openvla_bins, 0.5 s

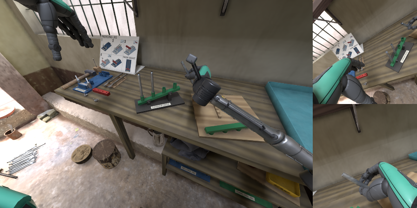R 155 -140 513, -34 -18 92, 80 -58 18, 7, tips 15 35 124, 24 57 126, 7 58 125, -10 43 56, -22 42 51. L -227 -154 304, 4 75 66, -20 65 -73, 96, tips 15 12 123, 21 -106 124, 4 -106 125, -13 -107 122, -28 -104 102. Base. Camera 1259, -4 -75 -66

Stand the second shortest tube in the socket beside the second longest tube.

79 125 123 169 122 185 0 128 128 128 128 128 128 128 128 128 128 128 128 128 128 128 128 128 128 128 128 128 255 128 128 128 128 128 128 128 128 128 128 128 128 128 128 128 128 128 128
